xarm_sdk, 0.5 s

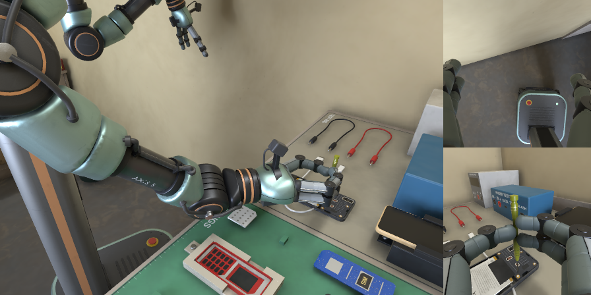R 328 -482 89, 94 -34 -1, -34 -94 1, 0, tips 0 -10 130, 12 6 131, -12 7 131. L 439 241 161, 37 0 -93, 0 -100 0, 126, tips 0 75 145, 12 -74 147, -12 -74 147. Base. Camera -73 -733 398, 47 72 -51, 84 -54 0
right.set_servo_cartesian([328.3, -482.4, 88.6, 136.3, -89.2, 24.0])
right.set_gripper_position(0)
right.move_thumb(0.0, -9.8, 130.1)
right.move_index(11.5, 6.4, 131.2)
right.move_middle(-11.5, 6.7, 131.3)
left.set_servo_cartesian([439.3, 241.5, 161.1, -179.8, -21.8, -0.1])
left.set_gripper_position(850)
left.move_thumb(0.0, 75.1, 145.4)
left.move_index(11.5, -74.1, 146.5)
left.move_middle(-11.5, -74.1, 146.5)
base.move(0.0, 0.0, 0.0)

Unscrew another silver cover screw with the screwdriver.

right.set_servo_cartesian([325.0, -484.6, 86.7, 151.4, -88.8, -34.4])
right.move_thumb(0.0, 6.4, 121.0)
right.move_index(11.5, -11.5, 116.2)
right.move_middle(-11.5, -13.3, 113.3)
left.set_servo_cartesian([439.7, 242.4, 160.4, -179.8, -21.8, -0.1])
